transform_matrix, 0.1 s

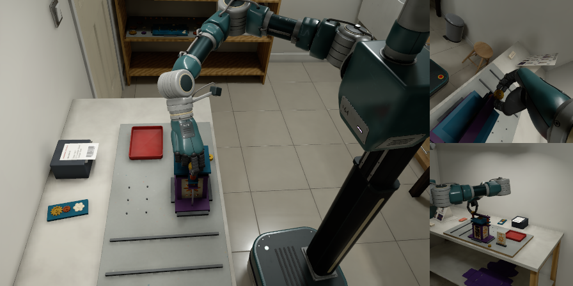R 511 -26 234, -1 -1 -100, -14 99 -1, 25, tips 14 27 124, 23 67 125, 7 67 125, -10 42 58, -22 41 52. Base. Camera 609 552 916, -18 -68 -71, -98 20 6
matrix: -0.990 -0.142 -0.006 0.511 -0.142 0.990 -0.011 -0.026 0.008 -0.010 -1.000 0.234; gripper: 0.025; thumb: 0.014 0.027 0.124; index: 0.023 0.067 0.125; middle: 0.007 0.067 0.125; ring: -0.010 0.042 0.058; little: -0.022 0.041 0.052
base: 0.000 0.000 0.000

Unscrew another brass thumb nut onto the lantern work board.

matrix: -0.971 0.239 -0.011 0.510 0.239 0.971 -0.007 -0.026 0.009 -0.009 -1.000 0.234; thumb: 0.015 0.027 0.124; ring: -0.010 0.042 0.060; little: -0.021 0.038 0.055
